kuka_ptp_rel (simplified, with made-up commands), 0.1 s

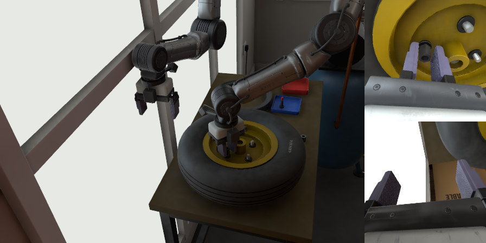R joints 6 1 13 101 -1 -106 -13, 420 -315 252, 0 0 -100, 0 100 0, 94. L joints 34 -10 -80 47 34 -68 110, 390 -118 115, 0 0 -100, -72 69 0, 24. Torso joints 656. Camera 1198 94 837, -74 -32 -59, -33 94 -10

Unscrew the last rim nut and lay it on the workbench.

L: PTP_REL {A1 1.12, A2 0.03, A3 -2.48, A4 -0.16, A5 2.22, A6 0.81, A7 -11.70}
